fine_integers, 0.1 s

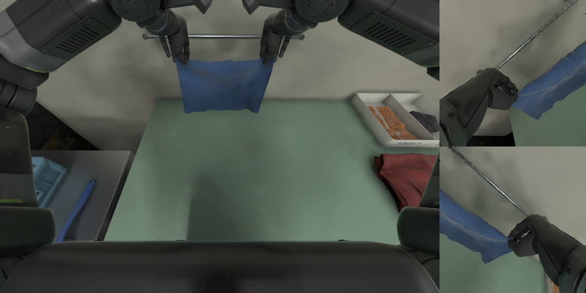R 517 -130 360, 18 0 -98, 98 6 18, 0, tips 15 45 122, 20 57 126, 4 54 125, -12 49 122, -27 51 109. L 519 102 359, 17 -1 -99, -98 8 -17, 0, tips 15 -44 122, 21 -57 125, 4 -54 124, -12 -51 122, -28 -52 109. Base. Head 0 54. Camera 84 0 574, 55 0 -84, 0 -100 0
51722,-12958,35986,20581,21897,1857,0,1502,4506,12168,1995,5689,12551,438,5352,12484,-1223,4937,12191,-2733,5133,10918,51894,10229,35893,-20449,22182,-1884,0,1527,-4397,12247,2072,-5669,12531,363,-5381,12403,-1224,-5088,12196,-2795,-5232,10915,0,0,0,4,9509

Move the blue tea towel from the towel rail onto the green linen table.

51902,-12902,33079,20764,22117,1516,0,1819,6582,11142,1957,4020,11841,460,4701,12164,-1224,4930,12192,-2725,5176,10919,52009,10272,32934,-20594,22357,-1526,0,1833,-6678,11077,1982,-4028,11840,419,-4887,12142,-1225,-5081,12197,-2754,-5272,10915,5,-24,0,-10,9499
